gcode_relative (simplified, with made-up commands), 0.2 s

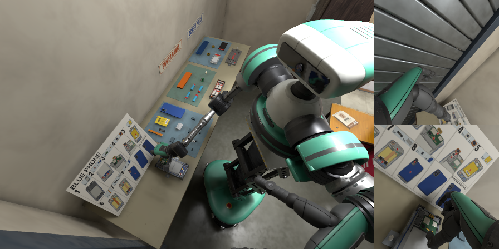R 525 -88 45, 8 -5 -100, 81 -57 9, 49, tips 15 0 116, 15 84 116, 7 44 74, -10 40 66, -21 39 60. L 333 321 686, 73 -55 -40, -61 -79 -3, 96, tips 15 12 123, 21 -106 124, 4 -106 125, -13 -107 122, -28 -104 102. Base. Camera 432 341 1000, -8 -55 -83, -98 17 -2

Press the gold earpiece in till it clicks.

T1 G91 G1 X-5.9 Y4.4 Z0.9 A0.8 B1.2 C0.0 S40.2
T1 M100 (thumb) 0.1 3.3 -0.4
